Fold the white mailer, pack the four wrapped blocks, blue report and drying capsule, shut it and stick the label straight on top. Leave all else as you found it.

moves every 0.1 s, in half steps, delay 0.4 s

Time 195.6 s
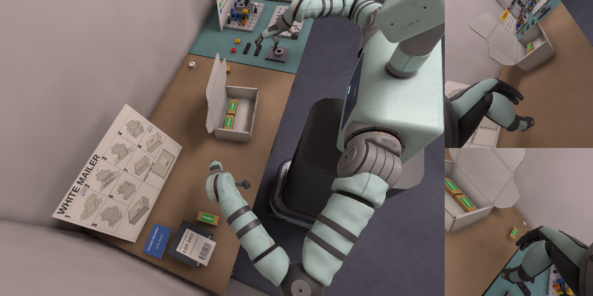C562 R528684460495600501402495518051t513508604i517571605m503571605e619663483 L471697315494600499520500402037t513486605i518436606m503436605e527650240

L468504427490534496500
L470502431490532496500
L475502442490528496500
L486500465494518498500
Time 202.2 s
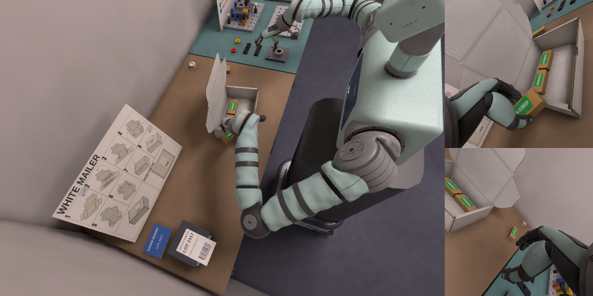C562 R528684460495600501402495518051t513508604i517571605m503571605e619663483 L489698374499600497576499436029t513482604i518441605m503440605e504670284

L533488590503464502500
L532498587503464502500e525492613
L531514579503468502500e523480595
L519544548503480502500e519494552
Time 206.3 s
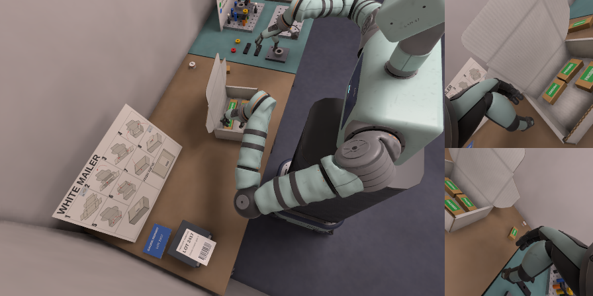C562 R528684461495600500402495518051t513508604i517571605m503571605e620663483 L488689362496600502593505463037t513486604i518436605m503436605e503667284

L473488400500510500500
L475486401499508502500
L476486407499508502500
L481490429500508500500e550458447
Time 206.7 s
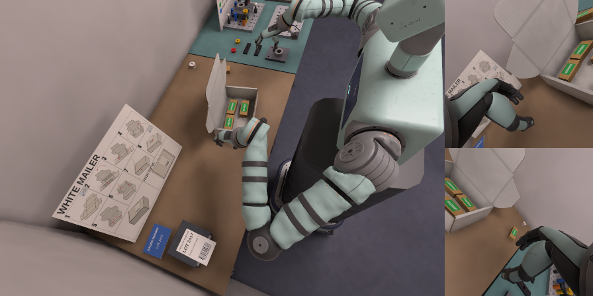C562 R528684460495600501402495518051t513508604i517571605m503571605e620663483 L483686342496600502590505457037t513486604i518436605m503436605e513661258

L488492455
L495494478
L500496493
hold
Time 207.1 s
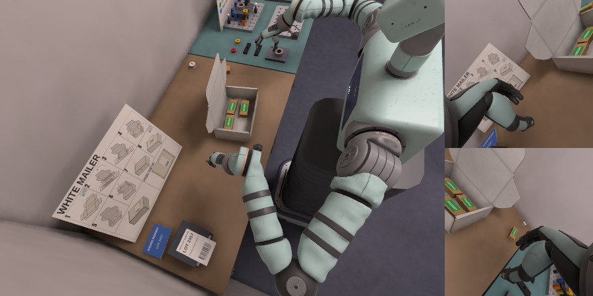C562 R528684460495600501402495518051t513508604i517571605m503571605e620663483 L478684321496600503587505450037t513486604i518436605m503436605e526649240

hold
hold
L503498499
L503500499
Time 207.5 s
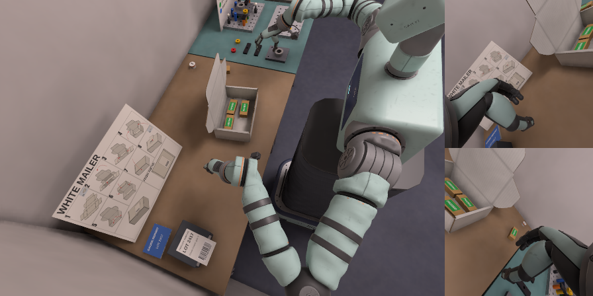C562 R528684460495600501402495518051t513508604i517571605m503571605e619663483 L477684320496600503587505451037t513486604i518436605m503436605e529647238

L503500499
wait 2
B500500503
B498498510
B497496520
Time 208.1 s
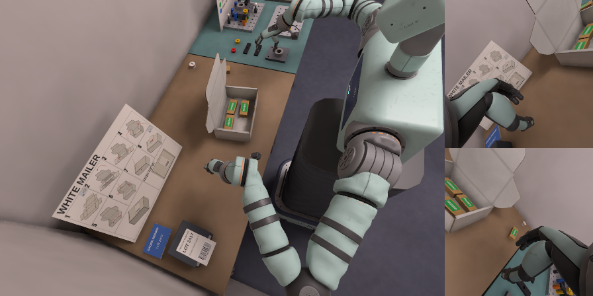C562 R528684460495600501402495518051t513508604i517571605m503571605e619663483 L477684320496600503587505451037t513486604i518436605m503436605e529647238

B496494532
B494492542
B492491550
B492489559
B491488566
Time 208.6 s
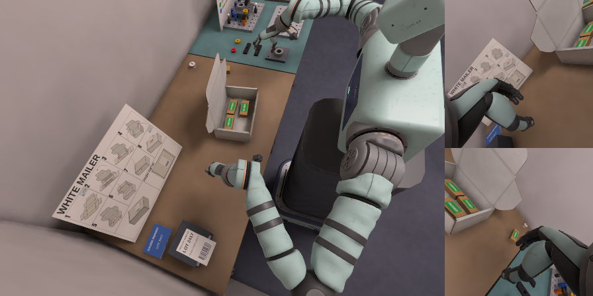C562 R524684458495600501401495513051t513508604i517571605m503571605e613663485 L480684315496600503589505455037t513486604i518436605m503436605e537647235

B490487571
B490486574
B489485576
B489485577
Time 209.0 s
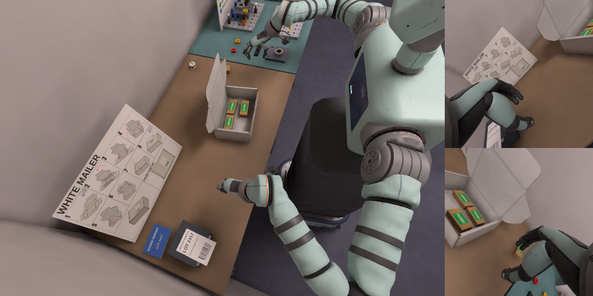C562 R511684445495600500400495494051t513508604i517571605m503571605e595663489 L495684296495600502596505472037t513486604i518436605m503436605e564647230

B490486576
B490487573
B490487569
B491488563
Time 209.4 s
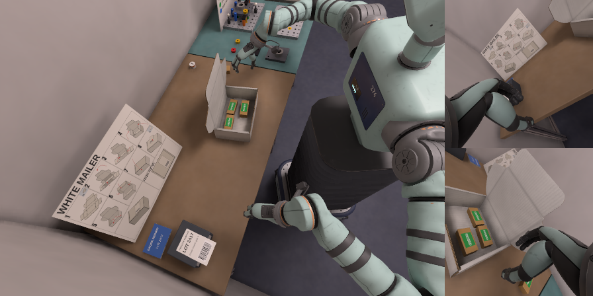C562 R500684430495600498404495474051t513508604i517571605m503571605e570663489 L514684281495600501600505492037t513486604i518436605m503436605e600647230

B492490556
B493491547
B495493538
B496495527
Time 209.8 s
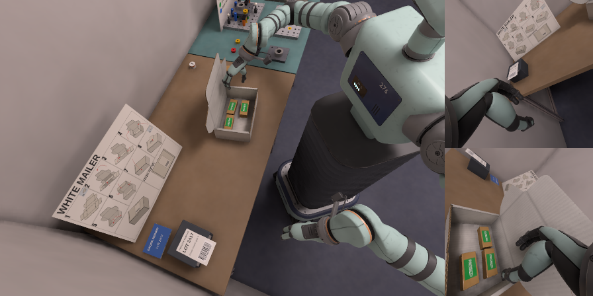C562 R491684409496600497413495451051t513508604i517571605m503571605e547663484 L541684268495600499598505517037t513486604i518436605m503436605e632647238

B498497516
B499499507
hold
hold
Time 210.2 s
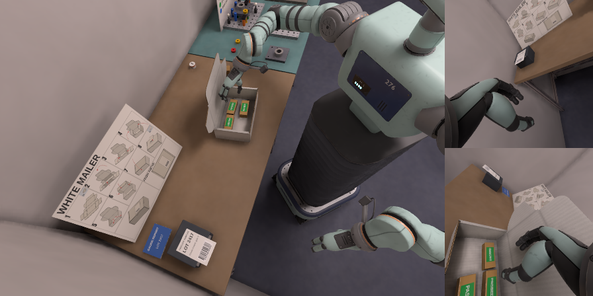C562 R489684399496600497419495442051t513508604i517571605m503571605e536663479 L555684264495600499596505528037t513486604i518436605m503436605e650647245

hold
hold
R503498507
R508502524500494500500
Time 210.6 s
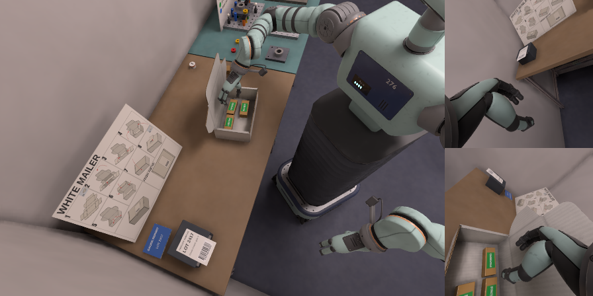C562 R489684396496600497420495440051t513508604i517571605m503571605e534663479 L557684263495600499595505530037t513486604i518436605m503436605e651647246

R518506547500486500500
R525510573500480500500e578500549
R532514591500476500500e598506551
R534516600502474501500e604508542
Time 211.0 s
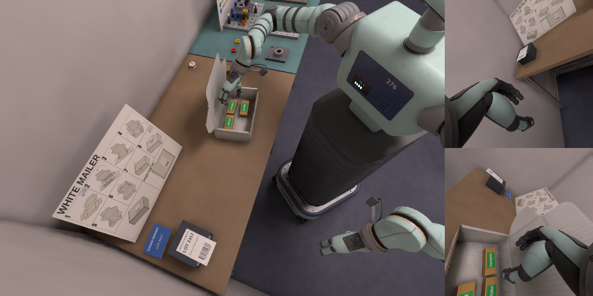C562 R489684398496600497421495440051t513508604i517571605m503571605e537662481 L557684263495600499595505530037t513486604i518436605m503436605e651647246

R533516601503474499500e600508533
R533516601503474499500e591508520
R531516600503474499500e580506513
R527516600503472499500e563500509
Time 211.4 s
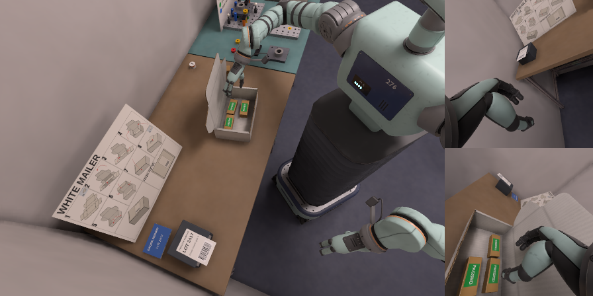C562 R495687414496600495431494427051t513508604i517571605m503571605e557663491 L557684263495600499595505530037t513486604i518436605m503436605e651647246

R518518602501470498500e543496506
R495518601501468498500e507490504
R470518595503466499500e467486503
R444514581504466498500e432482499
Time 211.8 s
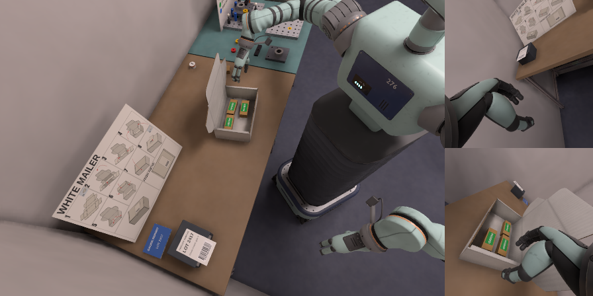C562 R502692440497600496450495414051t513508604i517571605m503571605e576665495 L557684263495600499595505530037t513486604i518436605m503436605e651647246

R422512567504468498500
R409510554503472499500
R407508545503474499500
R418506540503476502500
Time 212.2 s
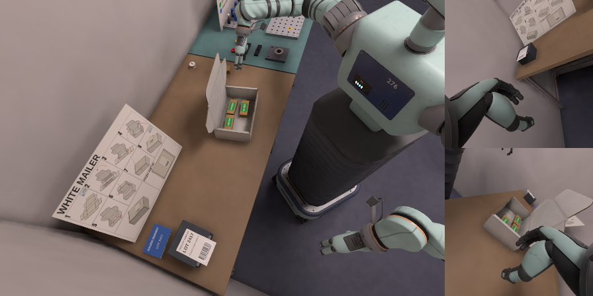C562 R496696460499600495473495404051t513508604i517571605m503571605e570663495 L557684264495600499595505530037t513486604i518436605m503436605e651647246

R434502534503482502500
R465496518503490502500
R491494504
hold
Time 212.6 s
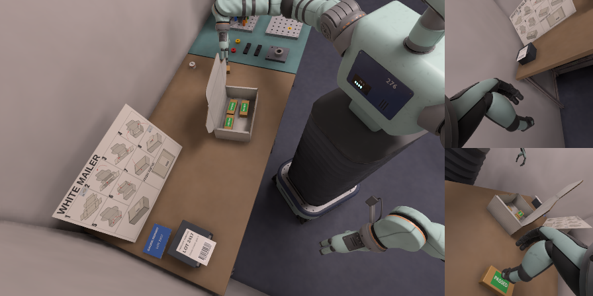C562 R478698470500600495491495401051t513508604i517571605m503571605e546658489 L557684264495600498595505530037t513486604i518436605m503436605e651647246

R503496499
hold
hold
hold
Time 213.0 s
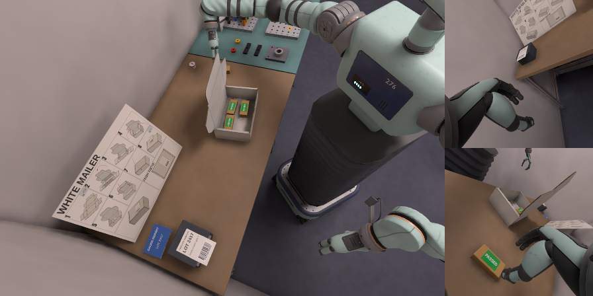C562 R471699473500600496498496400051t513508604i517571605m503571605e540656485 L557684264495600498595505530037t513486604i518436605m503436605e651647246

R501496498
hold
hold
R508512498
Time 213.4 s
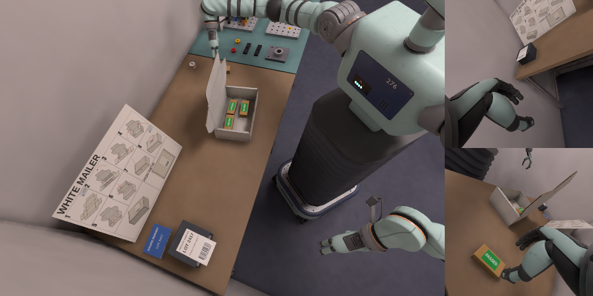C562 R471699473500600496498496400051t513508604i517571605m503571605e539657485 L557684263495600499595505530037t513486604i518436605m503436605e651647246

R514530497
R517546496500502500500
R519556496
R514554497
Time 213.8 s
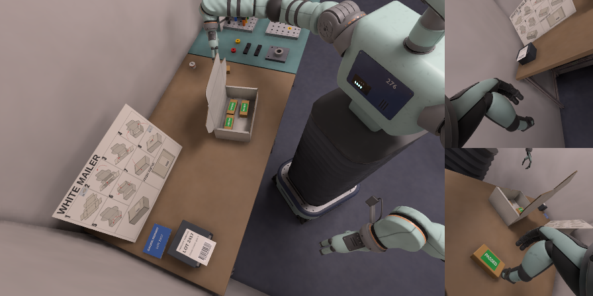C562 R472700473500600496498496400051t513508604i517571605m503571605e540657485 L557684263495600498595505530037t513486604i518436605m503436605e651647246

R506546499
R503536499
R503526499
R503512499
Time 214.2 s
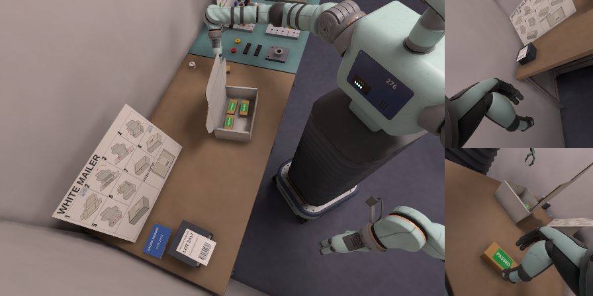C562 R475713472500600496497496400051t513508604i517571605m503571605e543664484 L557684264495600498595505530037t513486604i518436605m503436605e651647246

hold
hold
hold
hold
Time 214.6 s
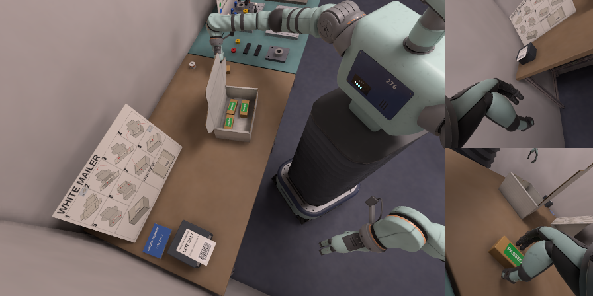C562 R475719472500600496497496400051t513508604i517571605m503571605e542667482 L557684263495600499595505530037t513486604i518436605m503436605e651647246

hold
R502494501
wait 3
R503498499t500506500i500495500m500495500
hold
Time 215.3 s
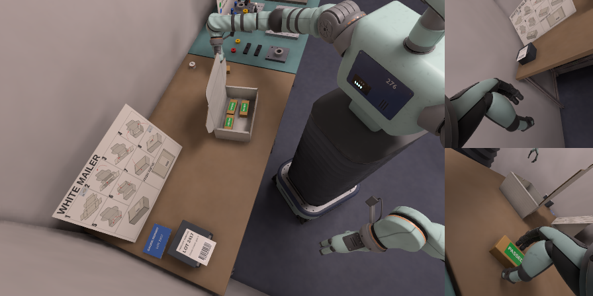C562 R475718472500600496497496400051t513508604i517571605m503571605e542667482 L557684264495600499595505530037t513486604i518436605m503436605e651647246

Rt500506500i500495500m500495500
Rt500505500i500495500m500495500
Rt500504500i500495500m500495500
Rt500504500i500495500m500495500
Rt500504500i500495500m500495500
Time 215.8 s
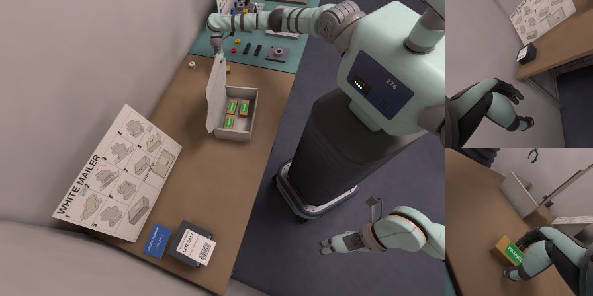C562 R475719472500600496497496400041t513512604i517566605m503566605e542667482 L557684263495600499595505530037t513486604i518436605m503436605e651647246

Rt500504500i500495500m500499500
Rt500501500i501500500
Rt500506499i500495499m500497499
Rt501514497i500491498m500494498
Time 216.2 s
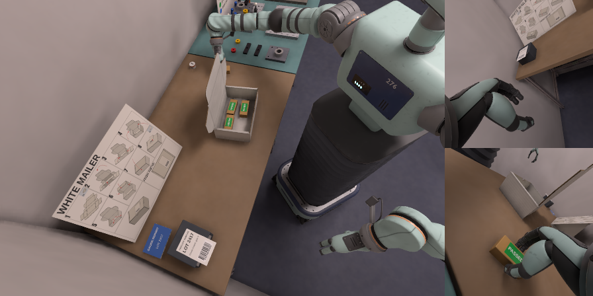C562 R475719472500600496497496400031t513518604i518561606m503561606e542667482 L557684263495600499595505530037t513486604i518436605m503436605e651647246

Rt501520494i499486496m500492497
Rt501519495
Rt502520495i499486497m500491498
Rt502519495
Ri500486497
Ri500486496
R502486501
R502470501
R504446498
R508420495
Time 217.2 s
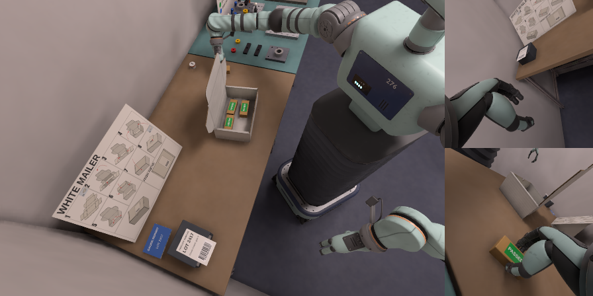C562 R475719472500600496497496400029t513519604i518560606m503560606e542667482 L557684263495600499595505530037t513486604i518436605m503436605e651647246

R516408494
R526408488
R532412483
R534416484
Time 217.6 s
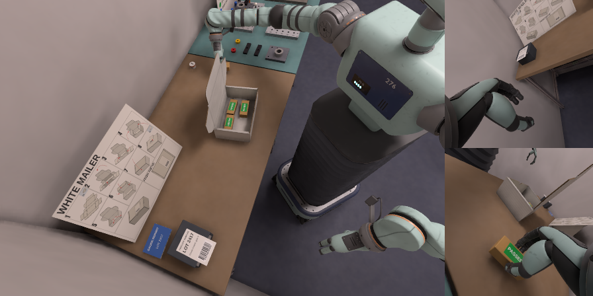C562 R475708472500600497497497400029t513518604i518559605m503559606e544662486 L557684264495600498595505530037t513486604i518436605m503436605e651647246

R529430485
R521450490
R513470494
Rt500521494e500502500
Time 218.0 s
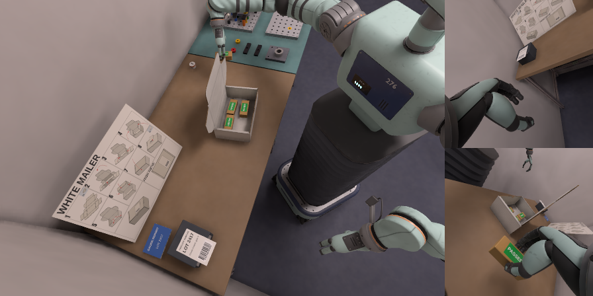C562 R482688469499600497497497400029t514518604i518559605m503559606e551652493 L557684264495600498595505530037t513486604i518436605m503436605e651647246

hold
hold
hold
hold
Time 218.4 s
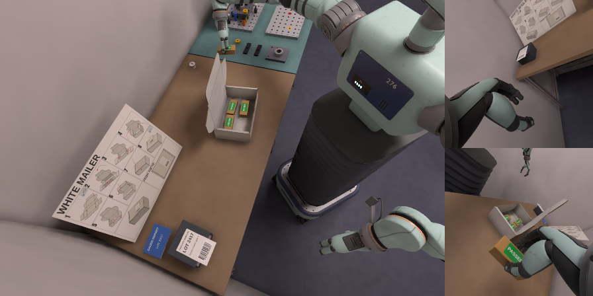C562 R484684468500600496497496400029t513518604i518559605m503559606e553650494 L557684264495600499595505530037t513486604i518436605m503436605e651647246

hold
R506494499
hold
R504494498
hold
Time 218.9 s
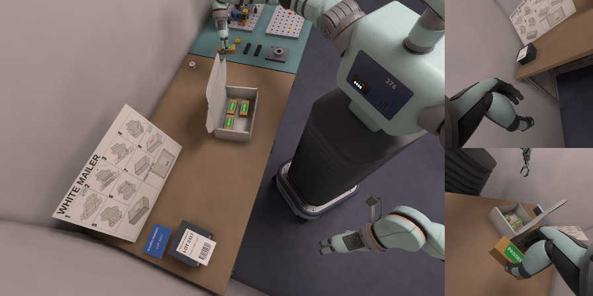C562 R484684468500600496497496400029t513518604i518559605m503560606e553650494 L557684264495600498595505530037t513486604i518436605m503436605e651647246

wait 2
B501502495
B504505485
B506508474
B509510464
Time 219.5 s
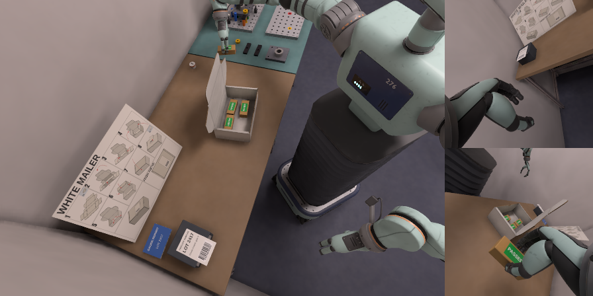C562 R484684468500600496497496400029t513518604i518559605m503560606e553650494 L557684264495600498595505530037t513486604i518436605m503436605e651647246

B511513455
B513516446
B516518439
B518520432
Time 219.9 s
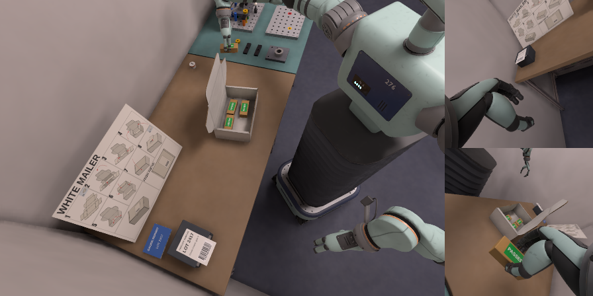C562 R489684473499600496491496400029t513518604i518559605m503560606e561650494 L550684264495600499597505524037t513486604i518436605m503436605e641647239

B518521427
B519521425
B520522423
B520523422
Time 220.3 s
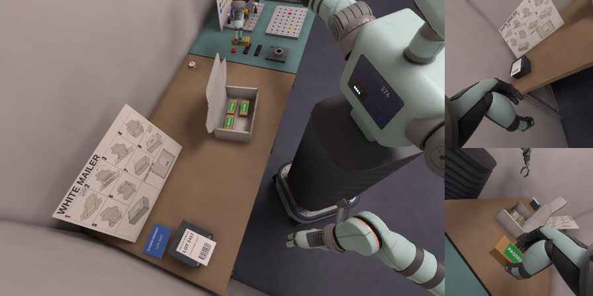C562 R505684483499600496474496404029t512518604i518559605m503560606e581650492 L529684268495600500600505507037t513486604i518436605m503436605e612647227

B519522424
B519521427
B518520431
B516518437
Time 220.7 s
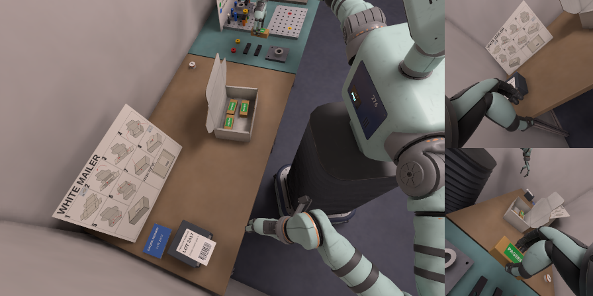C562 R529684494498600497452496412029t513518604i518559605m503560606e606650484 L502684278495600501598505483037t513486604i518436605m503436605e573647219

B514516444
Rt502520494 B512514452
B509512461
B507509471
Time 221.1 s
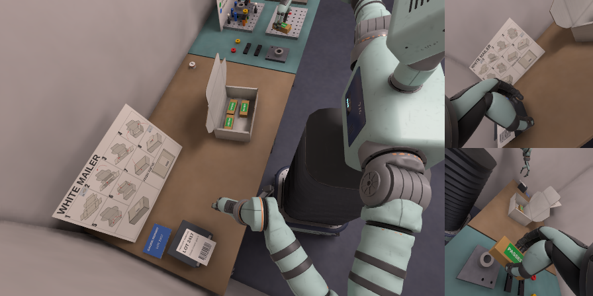C562 R554684497497600497434496425029t513518604i518559605m503560606e626650472 L480684293495600502592505462037t513486604i518436605m503436605e537647220

B505505481
hold
hold
hold
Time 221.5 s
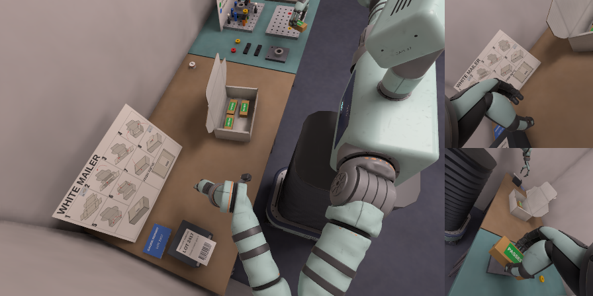C562 R570684497497600498424496435029t513518604i518559605m503559606e636650463 L467684306496600503586505449037t513486604i518436605m503436605e517647224

hold
hold
hold
R486494477500504500500
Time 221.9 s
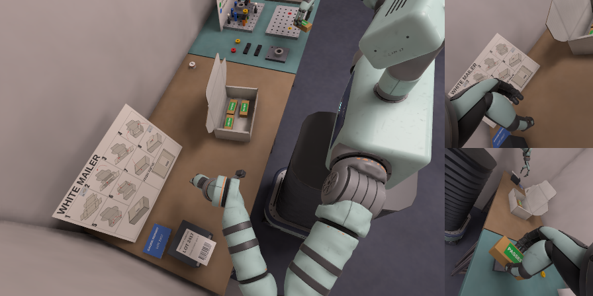C562 R572684497497600498423496437029t513518604i518559605m503559606e637650462 L466684308496600503585505448037t513486604i518436605m503436605e515647225

R472498454500510500500
R459500434500516500500
R447500419500518500500
R440502412499520502500
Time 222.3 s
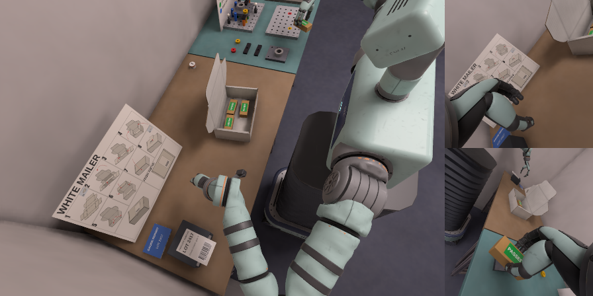C562 R570684496497600498422496437029t513518604i518559605m503559606e638651462 L466684308496600503585505448037t513486604i518436605m503436605e515647225

R439502409499520502500
R441502410499520502500e496522495
R441502410499520502500
R441500410499522502500
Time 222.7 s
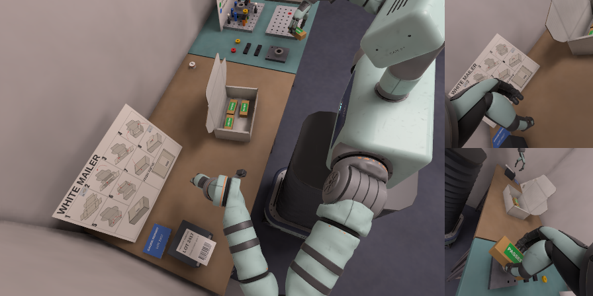C562 R559686480498600499414497448029t513518604i518559605m503559606e641655459 L466684308496600503585505448037t513486604i518436605m503436605e515647225

R441500410501522503500e474506512
R441502410501520503500e459508516
R441502410499520502500e448508522
R440502412498520503500e434514522
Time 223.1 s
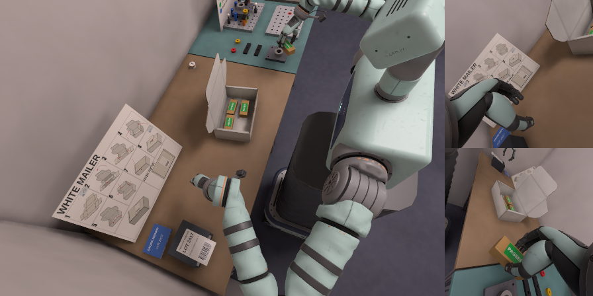C562 R546688460498600499407498463029t513518604i518559605m503559606e638657460 L466684308496600503585505448037t513486604i518436605m503436605e515647225

R440500412498520503500e422524519
R441502410499520502500e403534512
R441502410499520502500e390544501
R440502412499520502500e382550489
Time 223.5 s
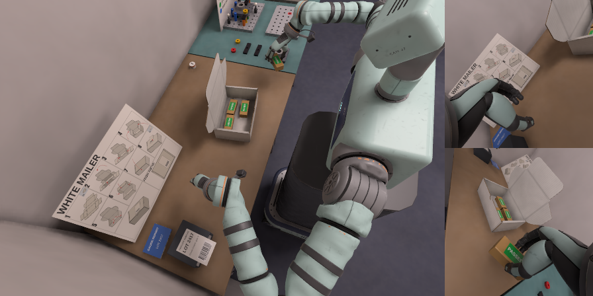C562 R533690441497600500403497477029t513518604i518559605m503559606e626659464 L466684308496600503585505448037t513486604i518436605m503436605e515647225

R440500412499520502500e376550475
R441500410499520502500e375546461
R443500411499520502500e377540448
R443500411502520501500
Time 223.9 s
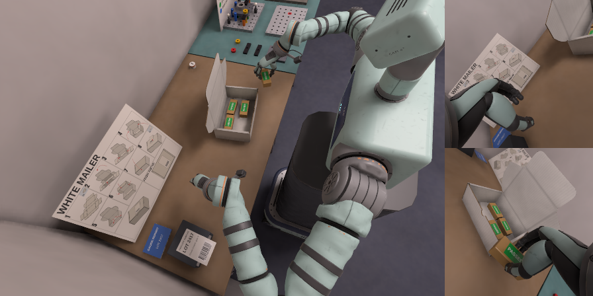C562 R521692424497600500400497491029t513518604i518559605m503559606e602669464 L466684308496600503585505448037t513486604i518436605m503436605e515647225

R443504414502520501500
R446516421499518502500
R456532432499516502500
R475554458
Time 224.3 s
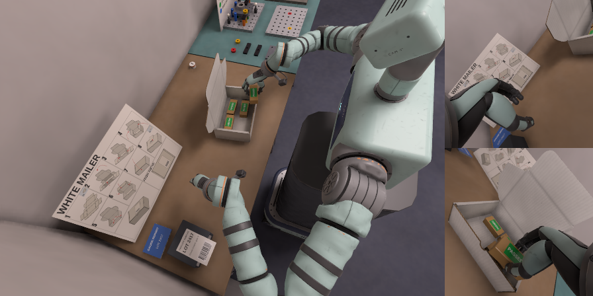C562 R506694402497600501400497509029t513518604i518559605m503559606e575678453 L466684307496600503585505448037t513486604i518436605m503436605e515647225

R492570486499502502500
R503570499
R505560503
R505546503
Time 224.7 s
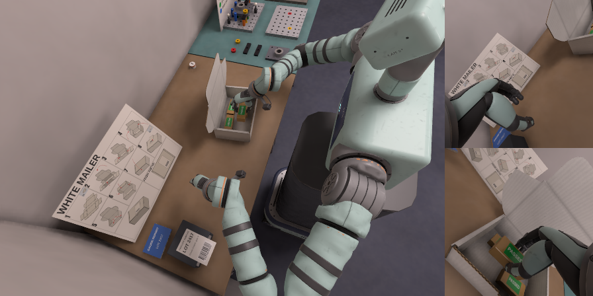C562 R496700388497600501402497520029t513518604i518559605m503559606e562683439 L466684307496600503585505448037t513486604i518436605m503436605e515647225

R503528502
R503510502
R503500502
hold
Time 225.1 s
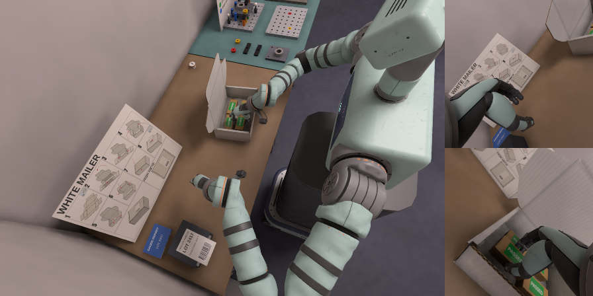C562 R496716387497600501402497520029t513518604i518559605m503559606e567687439 L466684307496600503585505448037t513486604i518436605m503436605e515647225

hold
Rt501511498i500494499m501496499
R502498501t500499500i500499500m500499500
Ri500501500m500501500
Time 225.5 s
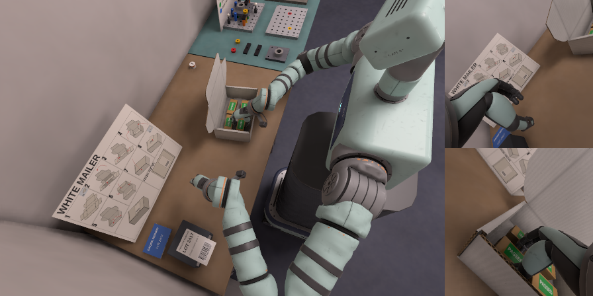C562 R496718387497600501402496520029t513518604i518559605m503559606e568687439 L466684307496600503585505448037t513486604i518436605m503436605e515647225

Rt500499500i500502500m500502500
Rt500499500i500502500m500503500
Rt500498500i500503500m500504500
Rt500497500m500505500
Rm500505500
Rt500499500m500505500
hold
Rm500504500
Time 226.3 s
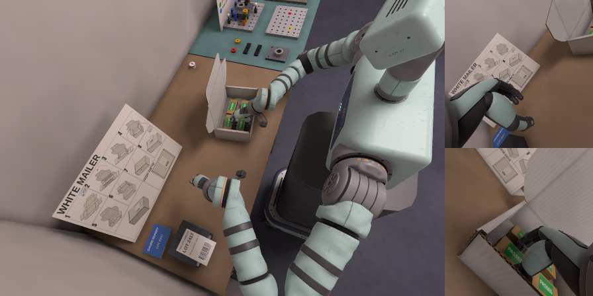C562 R496718387497600501402496520035t513515604i518562606m503561605e568688439 L466684307496600503585505448037t513486604i518436605m503436605e515647225

hold
hold
R502476501 L487502487500498500500t500506500i499494500m500495500
R502452501m500503501e485488502 L468508472500496500500t500511500i499489500m500489500
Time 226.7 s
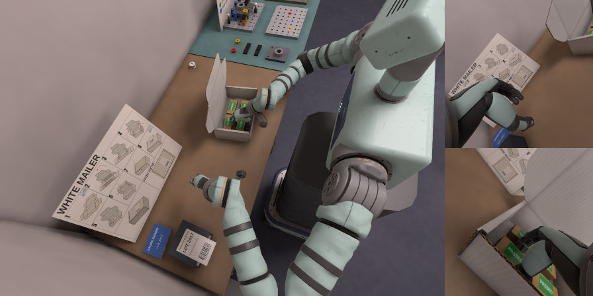C562 R496718387497600501402496520038t513513604i518563606m503564605e568688439 L466684307496600503585505448037t513486604i518436605m503436605e515647225

R502428501t500501500m500500501e476482501 L450516459498494499500t500516500i500484500m500484500
R504412505m500498500e471480501 L438520449498494499500t500518500i500482500m500482500
R512414522e483478513 L432522443498492499500t500516499m500484500
R521424544 L430522442498492499500i500491498
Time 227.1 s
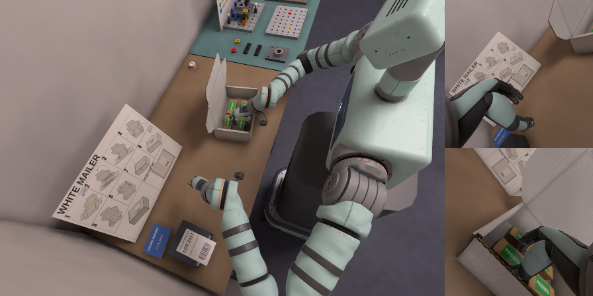C562 R496711388497600501402496520040t513513604i518564606m503567606e567686439 L461686303496600503586505450050t513492605i518429606m503429606e516647224

R531448570 L430522442498492499500i500496499
R541472585m500499500 L429522443497492501500
R544482592500502500500 L431522444497492501500
R542482591 L430520442498492499500
